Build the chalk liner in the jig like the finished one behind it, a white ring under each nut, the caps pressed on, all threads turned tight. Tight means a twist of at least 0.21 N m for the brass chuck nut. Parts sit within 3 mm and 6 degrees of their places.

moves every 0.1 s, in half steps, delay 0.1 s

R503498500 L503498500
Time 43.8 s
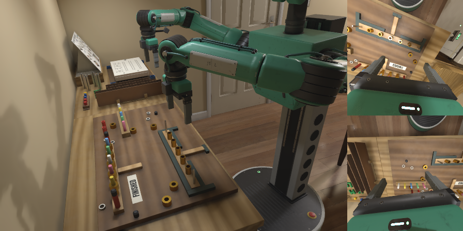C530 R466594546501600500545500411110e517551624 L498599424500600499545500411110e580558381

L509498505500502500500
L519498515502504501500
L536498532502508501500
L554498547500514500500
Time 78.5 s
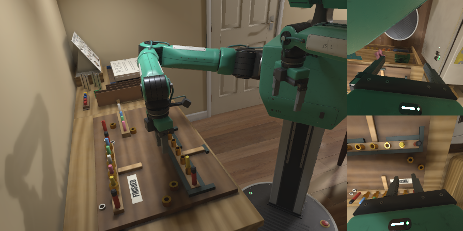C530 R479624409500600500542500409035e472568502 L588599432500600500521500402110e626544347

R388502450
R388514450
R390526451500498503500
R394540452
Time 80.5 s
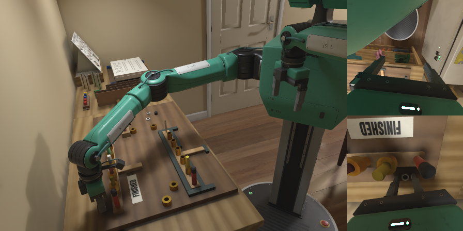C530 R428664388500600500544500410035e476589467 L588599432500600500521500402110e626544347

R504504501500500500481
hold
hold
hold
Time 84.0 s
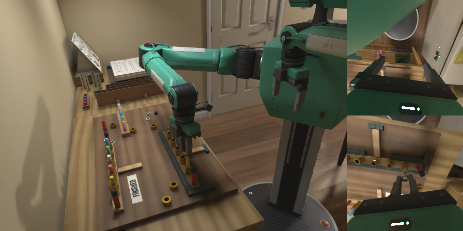C530 R502636418500600500558500419020e472571506 L588599432500600500521500402110e626544347

R504520501
R504516501
R504516501
R502524501
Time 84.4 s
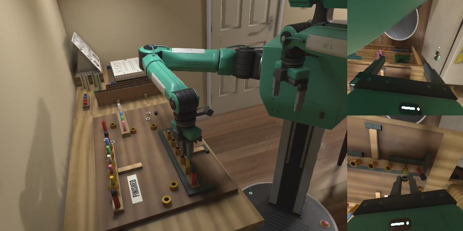C530 R502640419500600500558500419020e472573505 L588599432500600500521500402110e626544347

R502532501
R503538500
R503538500
R503530500
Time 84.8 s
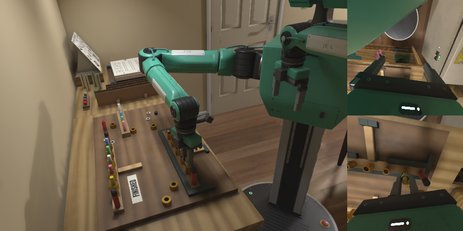C530 R502648419500600501559501419020e471576505 L588599432500600500521500402110e626544347

R503518500
R503508500
hold
hold
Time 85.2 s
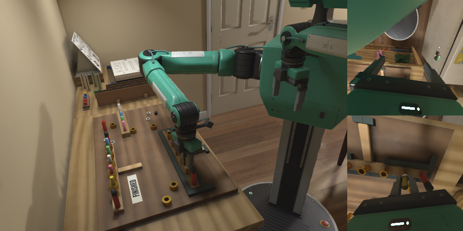C530 R502652419500600500558500419020e471578504 L588599432500600500521500402110e626544347

R502498501500500500510
hold
hold
hold
R504492501
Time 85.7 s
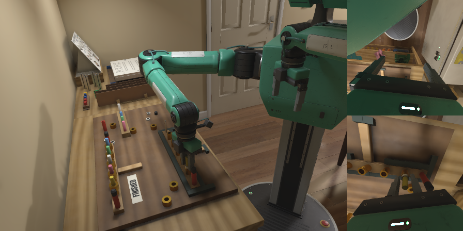C530 R502652419500600500558500419030e471578504 L588599432500600500521500402110e626544347

R504482501e500488500
R503468500
R503456500
R502448501
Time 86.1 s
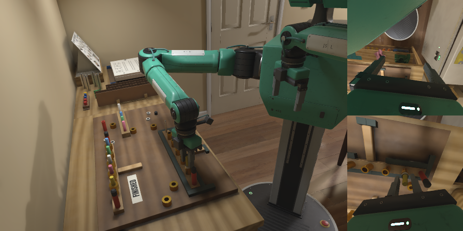C530 R502647419500600500558500419030e471576504 L588599432500600500521500402110e626544347

R503444503
R504450501
R503464500
R502478501
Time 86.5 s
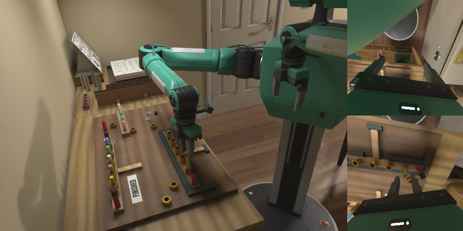C530 R502637419500600500558500419030e472573506 L588599432500600500521500402110e626544347

hold
hold
hold
B499497495
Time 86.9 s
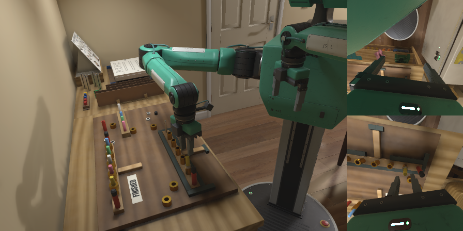C530 R502635419500600500558500419030e472572506 L588599432500600500521500402110e626544347

B495489482
B489478465
R498498509 B484468450
B481463441
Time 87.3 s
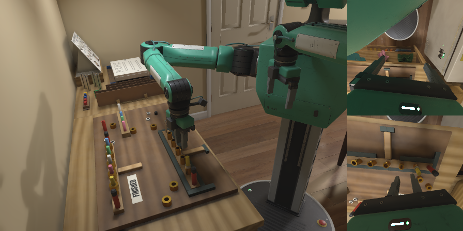C530 R496635433500600501552501415030e471572519 L582599440500600501514501401110e616543352

B481462439
B483466445
B487474457
B492485475
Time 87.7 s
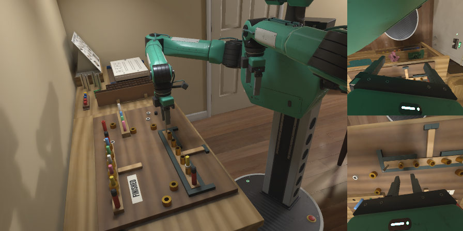C530 R482635475500600500537500407030e473572563 L568599467500600499496500400110e587543373

hold
hold
hold
hold
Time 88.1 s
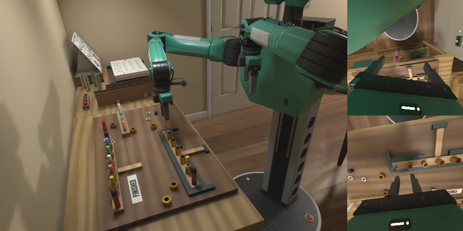C530 R482635480500600501535501406030e475572572 L568599469500600500494500400110e581544378

hold
hold
hold
hold
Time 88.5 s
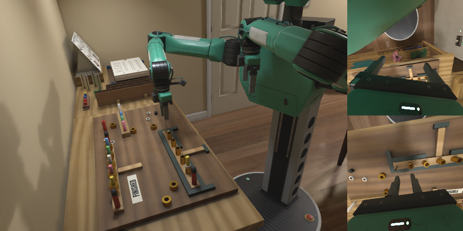C530 R481635481500600500534500406030e475572573 L567599471500600500494500400110e581543379

hold
hold
R483480512500502500500
R458466523500504500508
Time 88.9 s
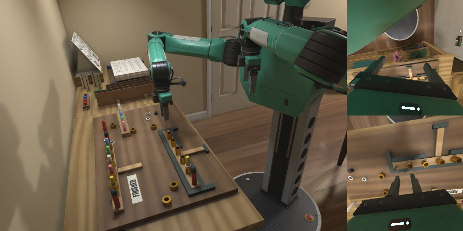C530 R481635481500600500534500406030e475572573 L567599470500600500494500400110e581544379

R426468537500508500500
R398482548499512502508
R385494555499516502500
R381504557500520500500e511508527
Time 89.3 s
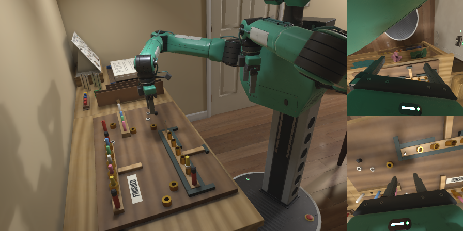C530 R462630490500600500528500404046e478573581 L567599470500600500494500400110e581544379

R382510556500522500500e507504516
R383516554502522501500e504504508
R385524555502522501500
R386530554500522503500
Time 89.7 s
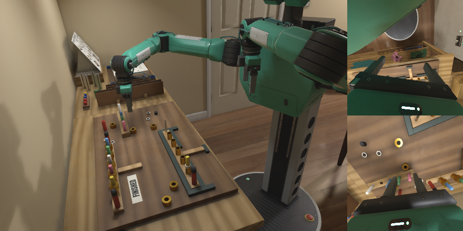C530 R436633503501600500512500401046e480574585 L567599470500600500494500400110e581544379

R389542554499522502500
R395554549500522500500
R422568535502518501500
R454576519500514503500
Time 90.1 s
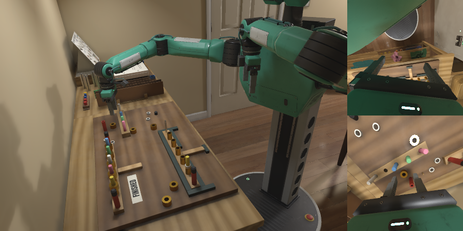C530 R413643515501600500495500400046e478578582 L567599470500600500494500400110e581544379

R481566508500510503500e491516480
R497548500500506503500
R504524498
hold
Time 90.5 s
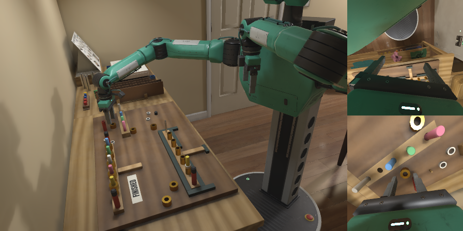C530 R409657517500600500489500401046e477581579 L567599470500600500494500400110e581543379

hold
hold
R503510500
R504524498500498500500
R504530498
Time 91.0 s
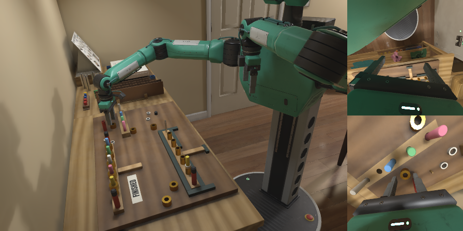C530 R409658517500600500489500401046e477582579 L567599470500600500494500400110e581543379

R503526497
R503518500
R503508500500498500475
hold
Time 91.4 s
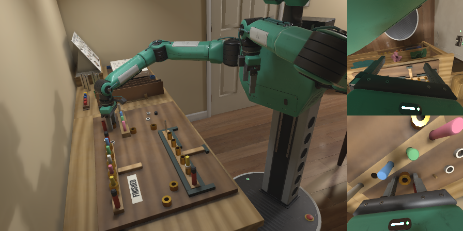C530 R409664516500600500490500400046e476584577 L567599470500600500494500400110e581543379

R503498500
hold
R503492500
R503470500500496500500
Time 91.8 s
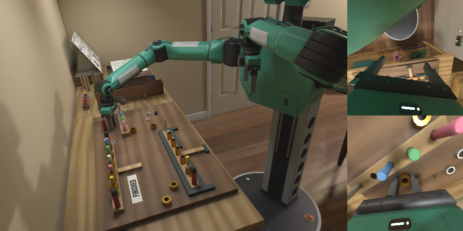C530 R409665516500600500491500400030e476584577 L567599470500600500494500400110e581543379

R504442498500492500500
R511414493500484500500
R522400482500476500500
R546408460502466501500e500470497
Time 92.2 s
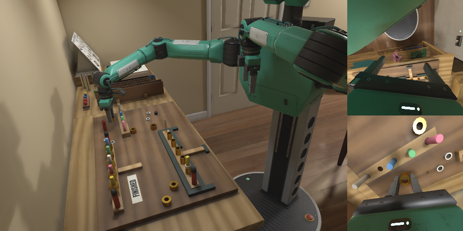C530 R410651515500600500500500400030e477581579 L567599470500600500494500400110e581543379

R566424435502460501500e499472492
R579440420500458500500e494476479
R584452416500456500500
R587462416500456500500
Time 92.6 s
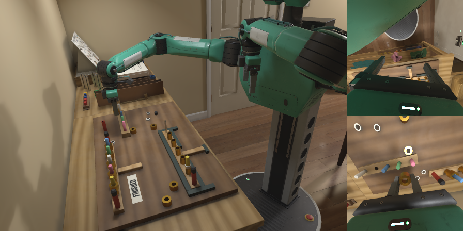C530 R424636500500600500529500404030e477575578 L567599470500600500494500400110e581544379

R589468413501456498500
R589474410501456498500
R589480410500456500500e486480445
R589482410500456500500
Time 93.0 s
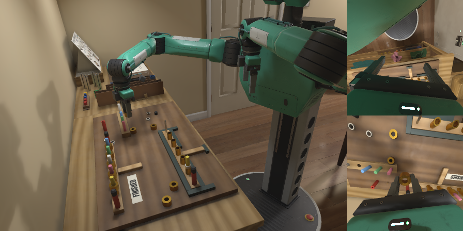C530 R442630481500600500559500419030e474572570 L567599470500600500494500400110e581544379

R589482413500458500500
R591486411500458500500
R589488410498456499500
R589492410498456499500e494488412
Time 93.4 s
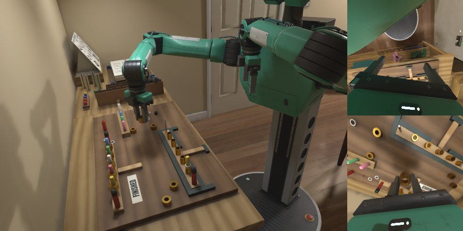C530 R461627461500600500582501443030e471569556 L567599470500600500494500400110e581544379

R589494410500456500500e498486408
R591496411500456500500e502492403
R591498411500456500500e507498397
R589502410500458500500e512500396
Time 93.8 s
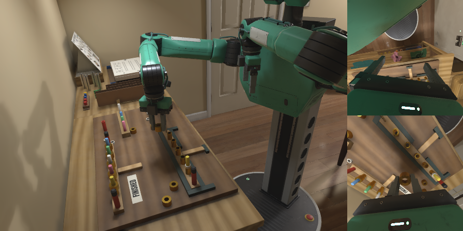C530 R479627441500600500596500473030e470566537 L567599470500600500494500400110e581543379

R588506412500458500500e518502396
R584510416499464502500
R578514424499472502500
R554518446498482499500
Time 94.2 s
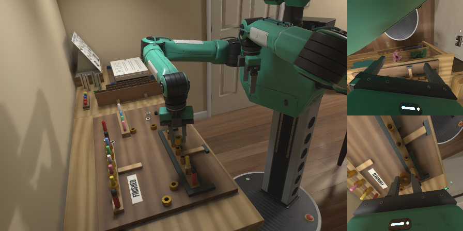C530 R497629422499600500600501502030e474566514 L567599470500600500494500400110e581543379

R531520471498488499500
R512512489
hold
hold
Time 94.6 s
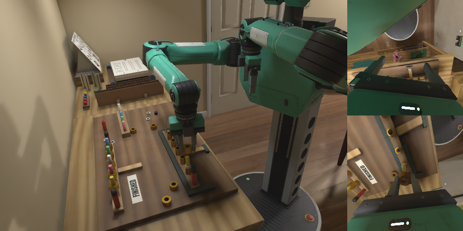C530 R503632416500600500600500510030e476569505 L567599470500600500494500400110e581543379

hold
hold
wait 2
R502498504
hold
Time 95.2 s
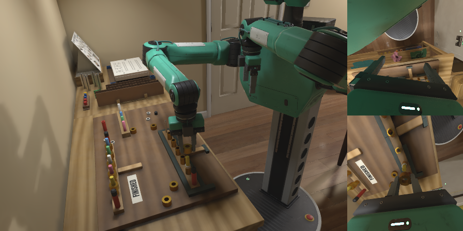C530 R503632416500600500600500510030e476569505 L567599470500600500494500400110e581544379

hold
hold
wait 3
R501512506
R498528512500498500500
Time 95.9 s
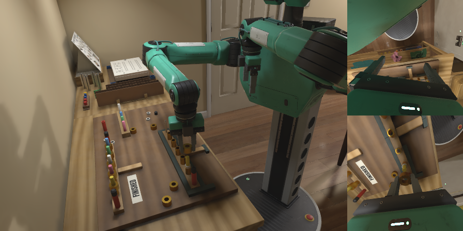C530 R503633416500600500600500510030e476569505 L567599470500600500494500400110e581544379

R498538512
R501538506500498500500
R502532501
R504526501500498500500
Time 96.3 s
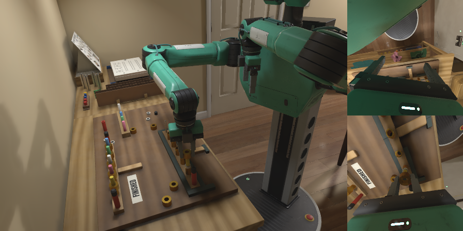C530 R502641418500600500599500511030e475573506 L567599470500600500494500400110e581544379

R503520500
R502518501500496500500
R502520501e501506496
R502524501
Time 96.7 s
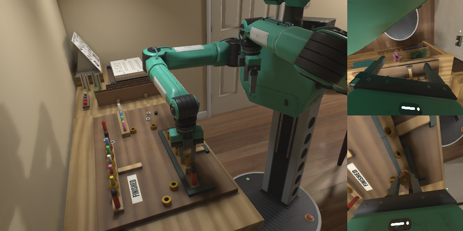C530 R502646418500600500599500513030e475576506 L567599470500600500494500400110e581543379

R503522500
R502520501
R502514501
R502510501
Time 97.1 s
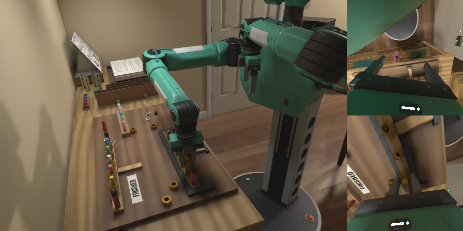C530 R502651418500600500599500513030e475578506 L567599470500600500494500400110e581543379

R503508500
R503508500
hold
hold
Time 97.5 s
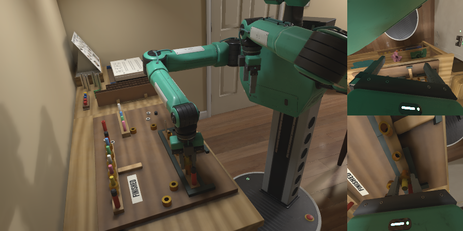C530 R503653418501600500599499513030e475579505 L568599470500600500494500400110e581543379

hold
hold
R500500500499548502500
R498500499499598502500
R498500499499620502500
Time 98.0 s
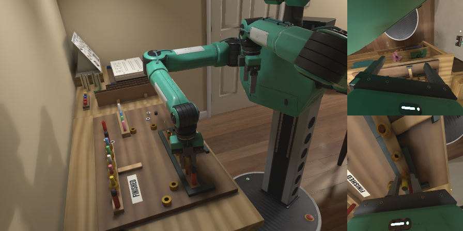C530 R503653418501600500600499500030e475579505 L567599470500600500494500400110e581543379

R500500500499622502500e502498494
R500500500500620500500
R500500500500620500500
R500500500499622502500e501492498
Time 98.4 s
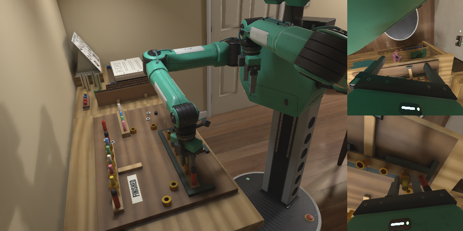C530 R502653418500600500563500422030e475579505 L567599470500600500494500400110e581543379

R500500500499622502500
R503500500500622500500
R503500500499620502500
R503500500499620502500
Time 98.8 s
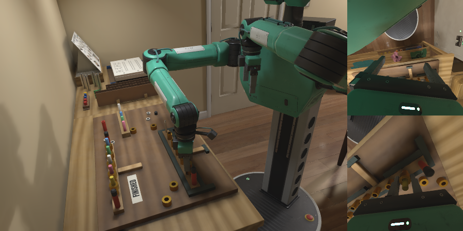C530 R502653419500600500478500403030e475578505 L567599470500600500494500400110e581544379

R503500500497622500500e500498500
R503500500497622500500
R503500500499620502500
R503500497499620502500e504494493
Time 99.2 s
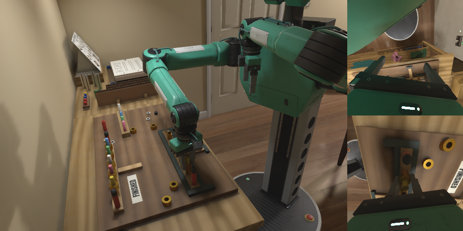C530 R502653419500600501410500457030e475577505 L567599470500600500494500400110e581543379

R503500497497622500500
R503500497497622500500
R503500497499620502500
R503500497499620502500e504492493
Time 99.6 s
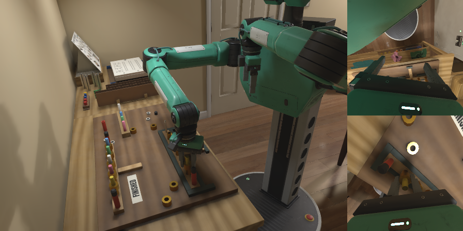C530 R503653419500600501410500544030e475576505 L567599470500600500494500400110e581544379

R503500497499620502500
R501500496499620502500
R501498496499622502500
R500498497499622502500e504494493
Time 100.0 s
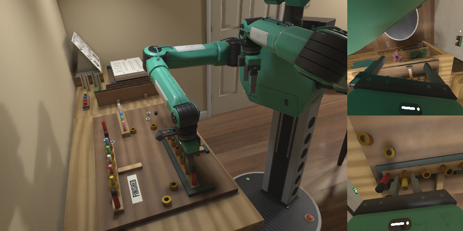C530 R503653419501600501478500598030e476574504 L567599470500600500494500400110e581543379

R500498497499620502500
R500498497499620502500
R500498497499614502500e505490491
R500498497499572502500
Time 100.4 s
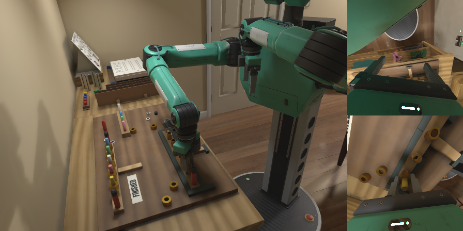C530 R503653418501600500563499578030e476573504 L567599470500600500494500400110e581543379

R501498498499526502500
hold
hold
R501498498499500502510
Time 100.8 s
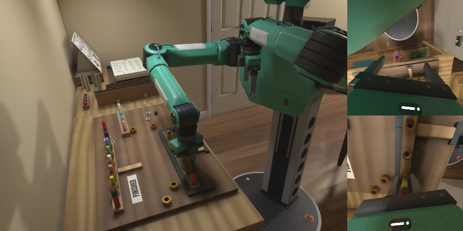C530 R503653418501600500584499554030e476572504 L567599470500600500494500400110e581543379

R501498498499500502508
hold
R502498501
R502498501500492500500
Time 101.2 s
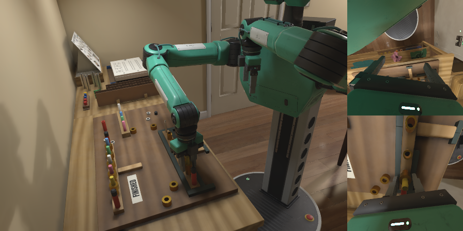C530 R503653418500600500584500554038e476572504 L567599470500600500494500400110e581543379

R502498501500450500500
R502498501502406501500
R502498501502384501500
R502498501500380500500
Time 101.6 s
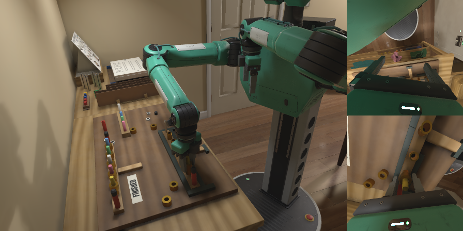C530 R503653418500600500559500580038e476573504 L567599470500600500494500400110e581543379

R502500501500380500500e499506502
R502500501500380500500
R502498501500380500500
R502498501499382502500
